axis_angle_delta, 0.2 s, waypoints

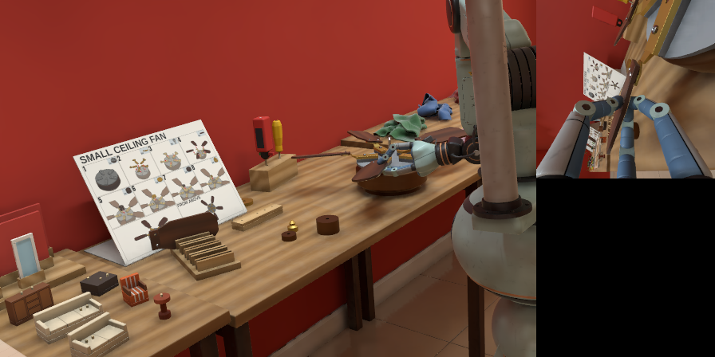R 457 -246 119, 92 34 -21, -28 15 -95, 0, tips 0 -11 146, 6 3 146, -3 6 144. Base. Camera -493 1152 617, 68 -68 -29, -73 -68 -11

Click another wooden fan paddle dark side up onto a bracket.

position: -0.1 0.0 -0.6; rotation: 0.65 0.74 -0.18 0.2; gripper: 5.1; thumb: 0.0 3.6 -2.9; index: -3.9 -2.3 -4.8; middle: 3.6 -2.4 -4.4
base: 0.0 0.0 0.0
